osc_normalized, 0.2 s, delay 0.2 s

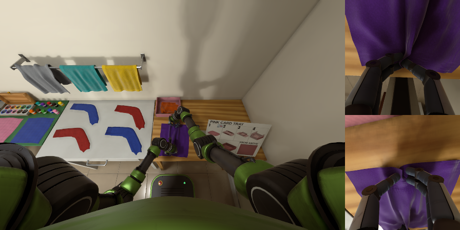R 585 -18 16, 0 -4 -100, -8 -100 4, 11, tips 0 -13 144, 12 15 146, -12 15 146. L 340 13 15, 0 0 -100, -4 -100 0, 0, tips 0 5 142, 12 -7 145, -12 -7 145. Base. Head 0 57. Camera 102 0 950, 54 0 -84, 0 -100 0

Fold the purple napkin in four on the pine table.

[0.000, 0.000, 0.000, 0.000, 0.000, 0.000, 1.00, 0.000, 0.013, -0.005, 0.000, -0.013, -0.006, 0.000, -0.017, -0.006, 0.000, 0.000, 0.000, 0.000, 0.000, 0.000, 1.00, 0.000, 0.000, 0.000, 0.000, 0.000, 0.000, 0.000, 0.000, 0.000, 0.000, 0.000, 0.000, 0.000, 0.000]
